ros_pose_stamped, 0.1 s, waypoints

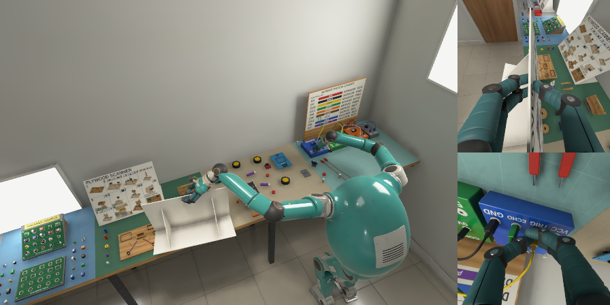R 655 -157 880, 53 -1 -85, -26 95 -18, 0, tips 0 -7 144, 12 -5 141, -12 11 147. L 286 850 1216, 15 77 -62, 98 -18 2, 0, tips 0 5 145, 12 -11 145, -12 -6 145. Base. Camera -692 878 2305, 73 -20 -66, -34 -94 -8
right_pose: {position: {x: 0.6545, y: -0.1575, z: 0.8799}, orientation: {x: -0.153, y: 0.949, z: -0.049, w: 0.270}}
right_gripper: {position: 0.0000}
right_thumb: {thumb_x: 0.0000, thumb_y: -0.0074, thumb_z: 0.1441}
right_index: {index_x: 0.0115, index_y: -0.0050, index_z: 0.1409}
right_middle: {middle_x: -0.0115, middle_y: 0.0113, middle_z: 0.1469}
left_pose: {position: {x: 0.2862, y: 0.8501, z: 1.2161}, orientation: {x: -0.689, y: -0.578, z: -0.342, w: 0.274}}
left_gripper: {position: 0.0000}
left_thumb: {thumb_x: 0.0000, thumb_y: 0.0052, thumb_z: 0.1445}
left_index: {index_x: 0.0115, index_y: -0.0105, index_z: 0.1454}
left_middle: {middle_x: -0.0115, middle_y: -0.0065, middle_z: 0.1452}
base: {forward: 0.0000, left: 0.0000, turn_left: 0.000}

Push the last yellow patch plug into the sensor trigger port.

right_pose: {position: {x: 0.6545, y: -0.1603, z: 0.8669}, orientation: {x: -0.153, y: 0.951, z: -0.050, w: 0.263}}
right_thumb: {thumb_x: 0.0000, thumb_y: 0.0187, thumb_z: 0.1278}
right_index: {index_x: 0.0115, index_y: -0.0163, index_z: 0.1335}
right_middle: {middle_x: -0.0115, middle_y: -0.0218, middle_z: 0.1280}
left_pose: {position: {x: 0.2866, y: 0.8491, z: 1.2168}, orientation: {x: -0.689, y: -0.577, z: -0.342, w: 0.275}}
left_thumb: {thumb_x: 0.0000, thumb_y: -0.0207, thumb_z: 0.1276}
left_index: {index_x: 0.0115, index_y: 0.0105, index_z: 0.1345}
left_middle: {middle_x: -0.0115, middle_y: 0.0206, middle_z: 0.1281}
base: {forward: 0.0000, left: -0.0001, turn_left: 0.000}
